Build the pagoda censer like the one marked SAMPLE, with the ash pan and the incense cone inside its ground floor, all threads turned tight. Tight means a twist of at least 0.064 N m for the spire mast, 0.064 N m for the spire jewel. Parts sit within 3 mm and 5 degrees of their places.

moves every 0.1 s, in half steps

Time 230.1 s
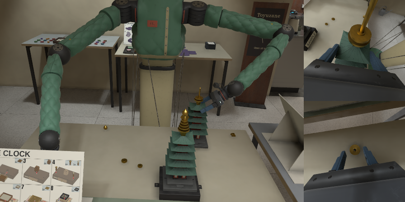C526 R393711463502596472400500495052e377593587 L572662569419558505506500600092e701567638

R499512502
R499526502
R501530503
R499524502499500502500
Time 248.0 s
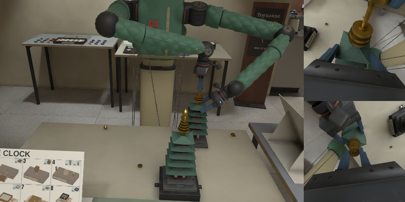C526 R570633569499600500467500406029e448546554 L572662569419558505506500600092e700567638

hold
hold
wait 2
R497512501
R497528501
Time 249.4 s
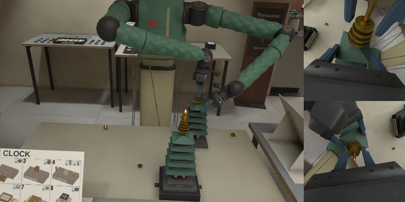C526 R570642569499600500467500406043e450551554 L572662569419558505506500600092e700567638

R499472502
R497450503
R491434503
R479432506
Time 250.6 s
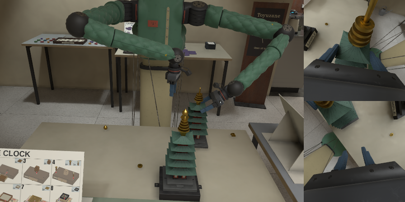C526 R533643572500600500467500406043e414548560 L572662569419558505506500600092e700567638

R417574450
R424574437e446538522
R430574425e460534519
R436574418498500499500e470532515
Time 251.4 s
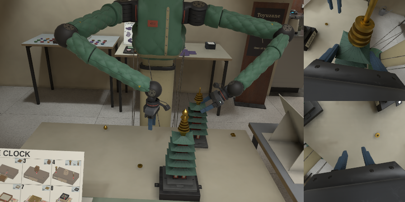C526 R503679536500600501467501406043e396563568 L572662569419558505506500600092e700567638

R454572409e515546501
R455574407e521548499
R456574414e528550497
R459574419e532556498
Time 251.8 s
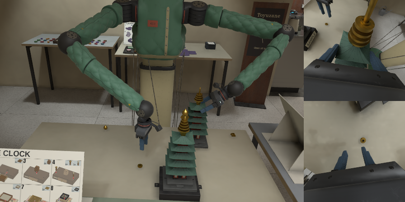C526 R493696516500600501467501406043e398572568 L572662569419558505506500600092e700567638

R470570444e534556499
R481568467e536554499
R494550485e532544500
R499534497e525534500
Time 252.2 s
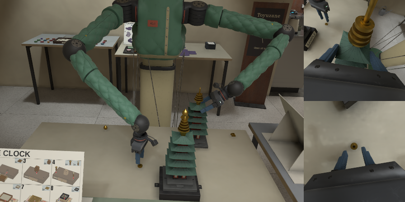C526 R489710508500600501467500406043e403582569 L572662569419558505506500600092e700567638

R501516503e522522497
hold
hold
hold
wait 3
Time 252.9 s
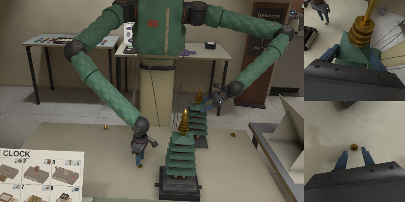C526 R490712509500600500467500406043e404583568 L572662569419558505506500600092e700567638

R499512502 L497496503500500500518
R499528502
R499530504
R497524503
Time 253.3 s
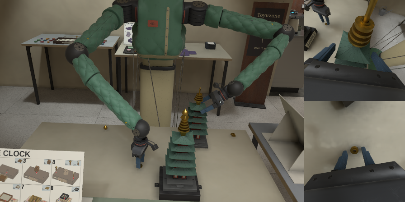C526 R490717509500600500467500406043e406587569 L572662569419558505506500600110e700567638

R497516503
R497504501498500499471 L501496503
L518484502
R499498502 L538470500
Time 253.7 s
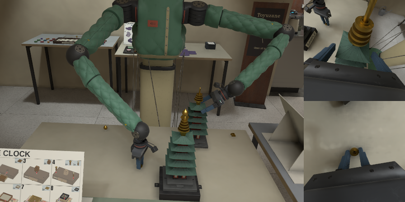C526 R490719509500600500467500406025e406589569 L574661569419558505506500600110e701566640

L553460498
L563464502501500498500
L568496510499498489500
R497494501 L570534517498498480460
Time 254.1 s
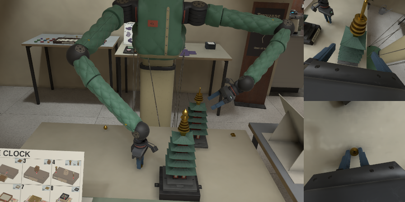C526 R490719509500600499467499406025e406589569 L588656569421561504506500600110e705561650

R497472501 L575564522499496466460e503490509
R502448507e499472491 L580582526498494453460
R515426526 L580588526498494449460
R529414547 L581592530498492447470
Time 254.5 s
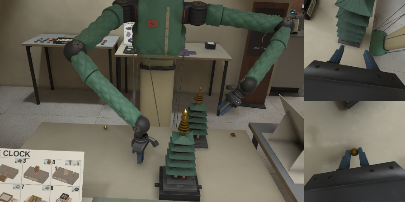C526 R491709511500600499467499406025e403582569 L605673574443582501502500600051e706559655

R542410566e492456491 L580590532499492445500
R549408577502500501500e497454491 L582590531502492444500
R553408583e501456490 L581590530501494446500
R554410585e510462489 L577588529502494448500
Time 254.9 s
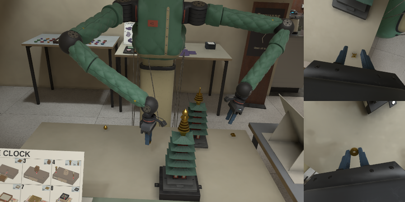C526 R501690526500600499467499406025e400570567 L623693581479598499497500600040e705562652

R557412582e517464487 L563578525501494458500
R561412579e526464483 L544564519500496475500
R564412576e533466481 L523548512500498487500
R569408571e540464480 L506534506
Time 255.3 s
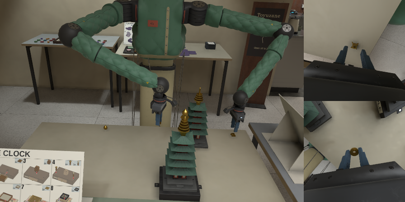C526 R515670543500600499467499406025e403561564 L634709585500600500493500600040e703567646

R572412563e549468478 L499516502
R578410557e561466476
R582412552e571468475
R586412547e575468476
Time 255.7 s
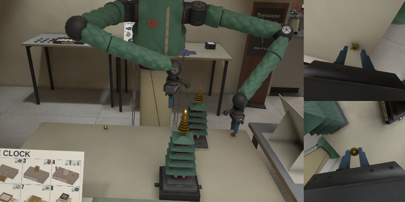C526 R532652556499600500467499406025e414552560 L634711585500600500493500600040e703568645

R590410540e579466477
R589412536e584468481 Le495502488
R592412534e590464483
R591418532e593470486
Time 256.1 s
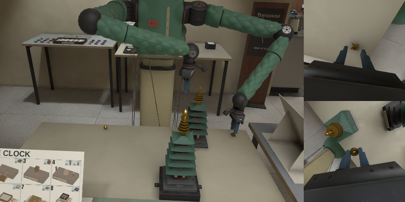C526 R553632564499600500467500406025e431543556 L634711585500600500493500600040e702568644

R585430530e585478490 Le496508492
R571448527e578488494
R548484520e558508496
R524512510e537516497
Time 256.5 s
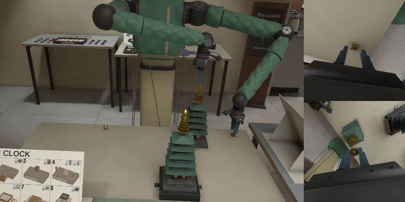C526 R569622569499600500467499406025e446538554 L634711584500600500493500600040e702568645

R506530506 L497498503
R497530501
R497518501
hold
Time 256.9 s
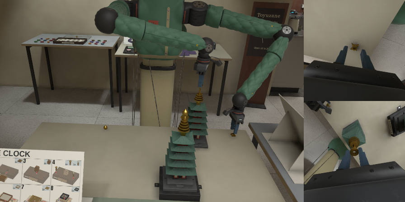C526 R570629569500600500467500406025e448542554 L634711585500600500493500600040e703568645

hold
hold
hold
hold
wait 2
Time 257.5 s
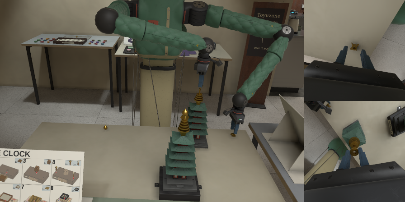C526 R570629569500600500467500406025e448542554 L634711585500600500493500600040e703568645

hold
R497500503 L499502502
R495502503 L499506502500498500500
R495504503 L497508501
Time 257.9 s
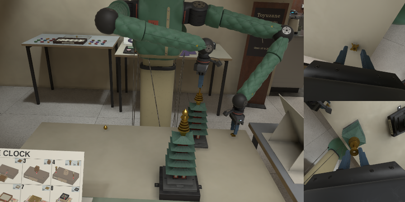C526 R569629569500600500467500406025e448542554 L634713585500600500492500600040e702569644

R497504503 L497508501500498500500
R497504501 L499508502
R497504501 L499508502
R497506503 L499506502
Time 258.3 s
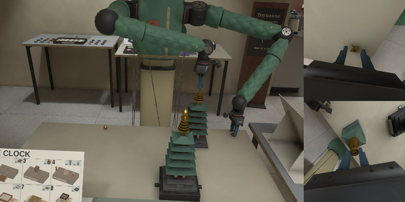C526 R569631569500600500467500406025e448543554 L634715585500600500492500600040e702570643

R499506504 L499506502
R499504504 L497508503
R497504501 L497508503
R497504501 L497508501500498500500
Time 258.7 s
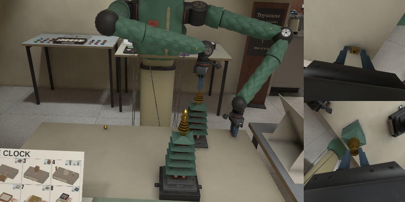C526 R569633569500600500467500406025e448544554 L634717585500600500491500600040e701571642

R497504503 L497508501
hold
hold
L499496502500500500471
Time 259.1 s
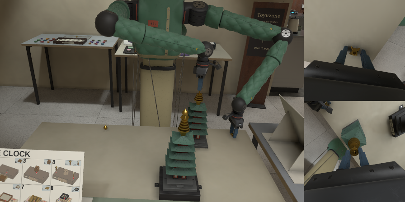C526 R569633569500600500467500406025e448545554 L634719585500600500491500600040e701572641

R499498502
L499498502
hold
hold
hold
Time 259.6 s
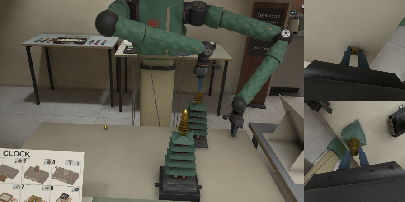C526 R569634569500600500467500406025e449545554 L634719585500600500491500600021e701572641

R497508503
R497518503
R497522503
R499518502e513516500
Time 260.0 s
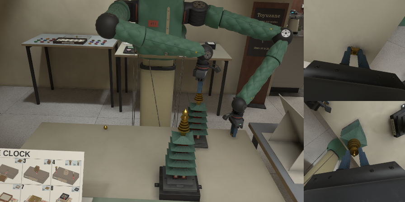C526 R569638569500600500467500406025e449548554 L634719584500600500491500600021e701572641

R499512502e513512500
R497506503500500500512e506510500 L499494504
R497502503e504508499 L499474504
L497448501
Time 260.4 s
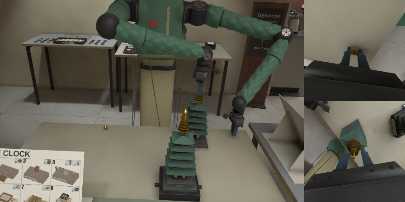C526 R569640569499600500467500406037e449548554 L634715585500600500491500600021e701571642

L497414501501494498500e517466531
L497384501501488498500e519452540
L491376501500484500500e519454546
R497494503 L485376499500482500500
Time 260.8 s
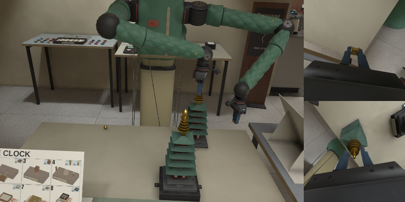C526 R569639569499600500467500406037e449548554 L633691584500600499481501598021e706561653

R499472502 L476378496500480500500
R497452501 L462388494502482501500
R489444503 L447392489502482501500
R475448506500498500506 L433394485500480500500
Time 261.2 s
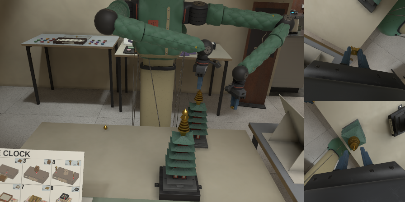C526 R568630570499600500467500406037e447543554 L624666582500600500467500594021e708556660

R450476511 L421400483500480500500
R425504516500496500500e442502504 L413406482500480500500e485496436
R403528521500494500500e424512509 L406408480500480500500
R391544525500492500500e412522513 L406416480500480500500
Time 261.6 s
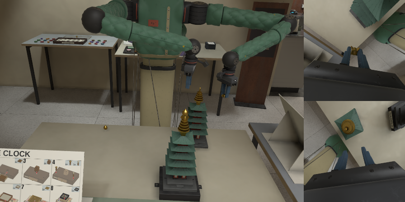C526 R550633573500600500471500404043e433542555 L606646578500600499453501588021e705554648

R386554526500490500500e408528518 L404420479502480501500
R386558526500490500500e407530522 L402422478502480501500
R386558526500490500500e405530528 L400420478500480500500
R389560525500490500500e410528532 L403426481500480500500
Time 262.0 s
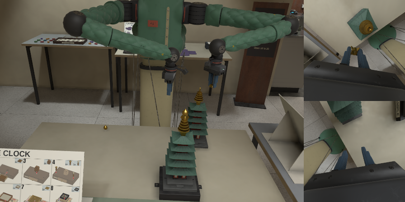C526 R526646578500600500479500402043e411547561 L584629573501600500440500580021e697553628

R389560525500490500500e412528537 L411438483500484500500
R388560527500490500500e409528542 L421452483499490502500
R390562527499490502500e414528544 L451488490
R388564527499490502500e410528551 L474516496500498500500
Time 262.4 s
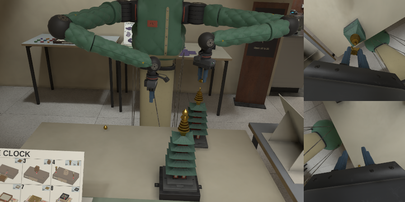C526 R501660583500600500486500401043e390553570 L570623569500600500434500575021e688551611

R391562525500490500500e412522556 L491530501
R393562526502492501500e416518557 L497530503
R391562523500492500500 L499516504
R387564524500490500500
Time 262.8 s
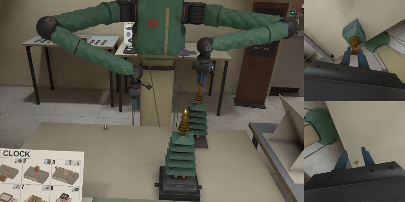C526 R476675588500600500493500400043e369558584 L570628569500600500434500575021e687553609

R387562524500490500500e428510567
R391564523499490502500
R391566523499490502500e421532586
R395564525500492500500e411564618
